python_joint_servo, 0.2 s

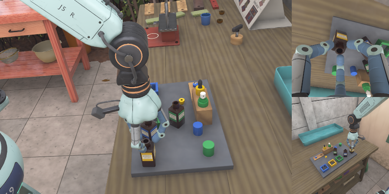R joints -16 19 109 -4 43 -72, 423 124 917, 0 0 -100, 0 100 0, 31, tips 0 -23 147, 20 11 147, -20 11 147. Torso joints 238. Camera 624 -333 1423, -30 74 -60, 95 28 -12
arm.servo_j([-0.277, 0.328, 1.901, -0.066, 0.755, -1.249])
arm.gripper.move(0.031)
arm.move_thumb(0.000, -0.023, 0.147)
arm.move_index(0.020, 0.011, 0.147)
arm.move_middle(-0.020, 0.011, 0.147)
torso.move(0.238)

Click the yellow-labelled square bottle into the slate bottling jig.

arm.servo_j([-0.278, 0.327, 1.902, -0.066, 0.755, -1.249])
arm.gripper.move(0.025)
arm.move_thumb(0.000, -0.018, 0.147)
arm.move_index(0.015, 0.009, 0.147)
arm.move_middle(-0.015, 0.009, 0.147)
